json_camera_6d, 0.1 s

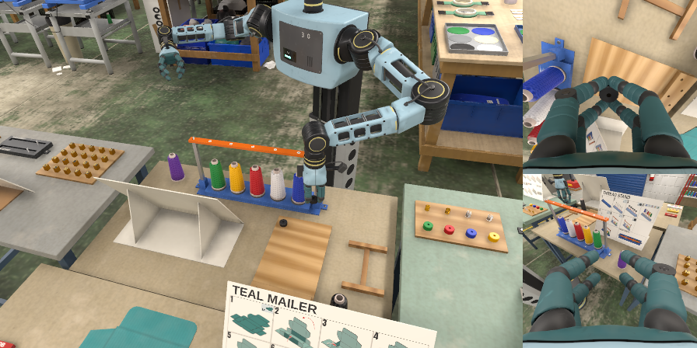R -362 -412 1511, 26 86 -43, -96 21 -16, 28, tips 18 -22 131, 19 22 131, -19 22 131, -19 -22 131. L 157 73 1110, 7 77 63, -1 64 -77, 0, tips 19 5 130, 19 -10 130, -19 -8 131, -19 5 131. Base. Camera 968, -7 -77 -64
{"right": {"position": [-0.362, -0.412, 1.511], "rotation": [0.042, -0.458, -0.888, -0.965, 0.212, -0.155], "gripper": 0.028, "thumb": [0.018, -0.022, 0.131], "index": [0.019, 0.022, 0.131], "middle": [-0.019, 0.022, 0.131], "ring": [-0.019, -0.022, 0.131]}, "left": {"position": [0.157, 0.073, 1.110], "rotation": [0.998, -0.043, -0.054, -0.015, 0.635, -0.772], "gripper": 0.000, "thumb": [0.019, 0.005, 0.130], "index": [0.019, -0.010, 0.130], "middle": [-0.019, -0.008, 0.131], "ring": [-0.019, 0.005, 0.131]}, "base": [0.000, 0.000, 0.000]}

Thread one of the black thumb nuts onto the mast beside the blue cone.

{"right": {"position": [-0.362, -0.412, 1.512], "rotation": [0.042, -0.457, -0.888, -0.965, 0.212, -0.155], "gripper": 0.028, "thumb": [0.018, -0.022, 0.131], "index": [0.019, 0.022, 0.131], "middle": [-0.019, 0.023, 0.131], "ring": [-0.019, -0.023, 0.131]}, "left": {"position": [0.145, 0.035, 1.061], "rotation": [0.997, -0.025, -0.073, -0.040, 0.643, -0.765], "gripper": 0.000, "thumb": [0.019, 0.002, 0.129], "index": [0.019, -0.004, 0.128], "middle": [-0.019, 0.000, 0.128], "ring": [-0.019, -0.002, 0.128]}, "base": [0.000, 0.000, 0.000]}
